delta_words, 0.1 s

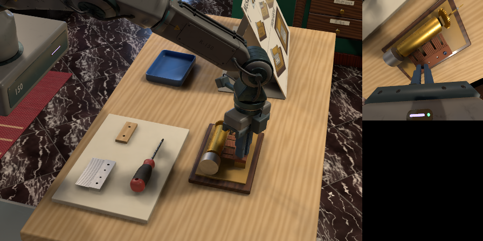R 174 838 1058, -1 100 0, 70 1 71, 7. Base. Camera 898, 2 58 81, 100 -4 0

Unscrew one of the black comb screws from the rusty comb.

R right 0 tipaway 1 ccw 30 close 3 B500500500
